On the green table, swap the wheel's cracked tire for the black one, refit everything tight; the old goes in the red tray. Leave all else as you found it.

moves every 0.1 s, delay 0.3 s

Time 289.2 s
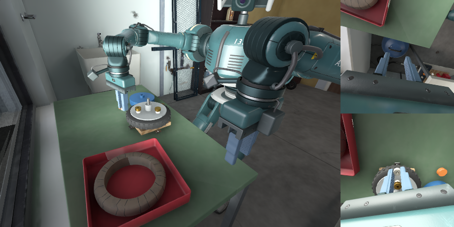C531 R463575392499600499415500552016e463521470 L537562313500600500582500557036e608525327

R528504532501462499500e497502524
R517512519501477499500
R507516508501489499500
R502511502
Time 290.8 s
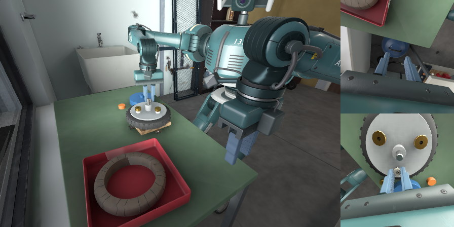C531 R481583413500600500405500468016e459526485 L537562313500600500582500557036e608525327

R500500500
hold
R500500500500500500510
R500500500500500500508
hold
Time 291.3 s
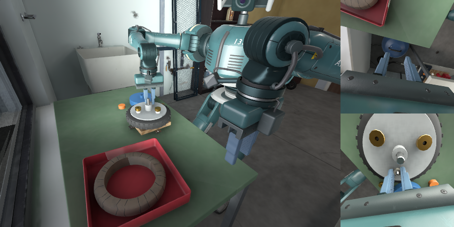C531 R481586414500600500405500468016e459527485 L537562313500600500582500557036e608525327

hold
hold
hold
R500493500
R500485500500499500508
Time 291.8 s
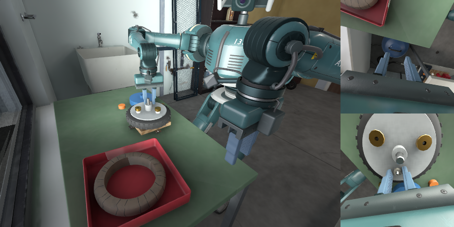C531 R481586414500600500405500468024e459527485 L537562313500600500582500557036e608525327

R501475501500497500500
R503472505500492500500
R508481514500476500500
R512495523500461500500e500498518
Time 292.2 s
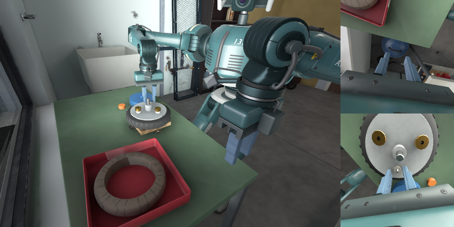C531 R481580414500600500406500466032e460525486 L537562313500600500582500557036e608525327

R515506529500453499500e500503523
R516510530500450499500
R516513530500448499500
R516516529500450500500
